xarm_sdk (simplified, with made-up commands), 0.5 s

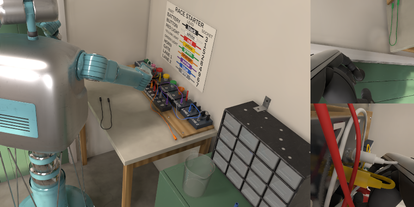R 731 -401 56, 59 -59 -54, 72 69 4, 13, tips 18 27 106, 18 67 108, 6 43 74. L 383 102 295, 4 50 -87, -99 10 1, 12, tips 18 -28 107, 17 -66 108, 7 -44 74. Base. Camera -930 -583 994, 81 7 -58, 15 -98 9
right.set_servo_cartesian([731.0, -400.6, 55.5, 176.1, 57.1, 130.3])
right.set_gripper_position(111)
right.move_thumb(17.6, 27.4, 106.5)
right.move_index(17.5, 66.6, 107.8)
right.move_middle(6.1, 43.1, 73.9)
left.set_servo_cartesian([383.1, 102.4, 295.0, 179.3, 30.0, -96.2])
left.set_gripper_position(107)
left.move_thumb(17.7, -27.9, 106.7)
left.move_index(17.3, -66.2, 107.6)
left.move_middle(6.6, -43.6, 74.4)
base.move(0.0, 0.0, 0.0)

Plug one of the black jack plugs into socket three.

right.set_servo_cartesian([713.9, -386.7, 111.5, 175.4, 56.8, 128.8])
right.set_gripper_position(105)
right.move_thumb(17.6, 28.3, 106.5)
right.move_index(17.5, 66.3, 107.7)
right.move_middle(6.6, 42.7, 73.6)
left.set_servo_cartesian([382.9, 102.4, 295.1, 179.3, 30.0, -96.2])
left.set_gripper_position(110)
left.move_thumb(17.5, -27.6, 106.8)
left.move_index(17.1, -66.0, 107.6)
left.move_middle(6.2, -43.7, 74.8)
base.move(0.0, -0.1, 0.0)
